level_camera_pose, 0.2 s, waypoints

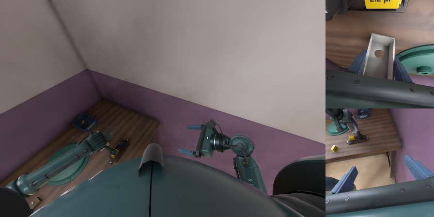R 103 455 227, -74 55 39, 43 -6 90, 110. L -350 581 263, -43 83 36, -64 0 -76, 57. Base. Camera 640, 0 75 67, 100 0 0
R526614307426555539543494590110 L413645316457583536436500424057 B500500500

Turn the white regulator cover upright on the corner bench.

L412645316457583535436500423080
